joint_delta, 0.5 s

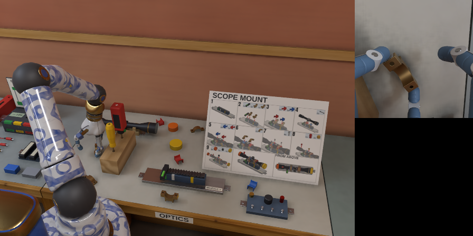R joints -50 38 -45 109 49 55 -72, 466 169 37, -7 21 -98, 64 76 11, 71, tips 0 -43 147, 37 22 147, -38 22 147. Torso joints 487. Base. Camera -489 -423 915, 80 20 -57, 22 -98 -3

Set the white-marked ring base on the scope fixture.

R500500500500500500500473t500510498i489494498m511491497 B500500500
